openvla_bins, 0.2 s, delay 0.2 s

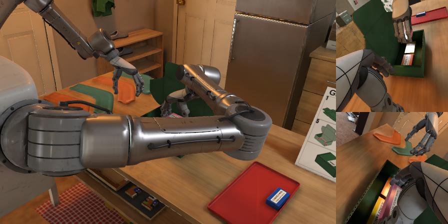R 26 32 1119, -3 87 50, -75 -35 56, 79, tips 11 2 134, 25 97 135, 6 98 135, -12 98 131. L -172 -84 1240, -4 94 34, -100 -7 7, 75, tips 11 -5 134, 25 -96 136, 6 -97 135, -12 -98 132. Base. Camera 700, 3 -86 -50

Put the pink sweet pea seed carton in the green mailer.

120 125 135 128 128 128 158 128 128 128 128 128 128 128 128 128 128 128 128 127 128 129 128 128 128 185 128 128 128 128 128 128 128 128 128 128 128 128 128 128 128
